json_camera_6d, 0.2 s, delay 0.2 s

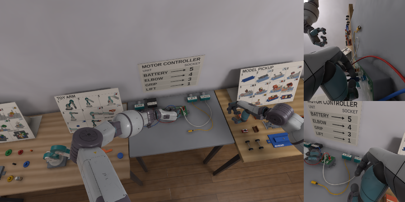R 474 93 971, -38 57 73, -20 -82 54, 11, tips 24 36 133, 26 81 135, 9 55 93. L 168 61 1171, 42 -39 82, -90 -25 35, 0, tips 21 -45 133, 29 -70 137, 9 -55 79. Base. Camera 1077, -8 -55 -83
{"right": {"position": [0.474, 0.093, 0.971], "rotation": [-0.905, -0.060, -0.420, -0.198, -0.816, 0.543], "gripper": 0.011, "thumb": [0.024, 0.036, 0.133], "index": [0.026, 0.081, 0.135], "middle": [0.009, 0.055, 0.093]}, "left": {"position": [0.168, 0.061, 1.171], "rotation": [-0.064, 0.886, 0.460, -0.904, -0.246, 0.349], "gripper": 0.000, "thumb": [0.021, -0.045, 0.133], "index": [0.029, -0.070, 0.137], "middle": [0.009, -0.055, 0.079]}, "base": [0.000, 0.000, 0.000]}

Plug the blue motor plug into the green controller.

{"right": {"position": [0.473, 0.093, 0.972], "rotation": [-0.905, -0.060, -0.420, -0.198, -0.816, 0.543], "gripper": 0.011, "thumb": [0.024, 0.036, 0.133], "index": [0.026, 0.081, 0.135], "middle": [0.009, 0.055, 0.093]}, "left": {"position": [0.167, 0.067, 1.182], "rotation": [-0.065, 0.887, 0.457, -0.906, -0.245, 0.346], "gripper": 0.000, "thumb": [0.026, -0.061, 0.125], "index": [0.030, -0.052, 0.125], "middle": [0.009, -0.056, 0.078]}, "base": [0.000, 0.000, 0.000]}
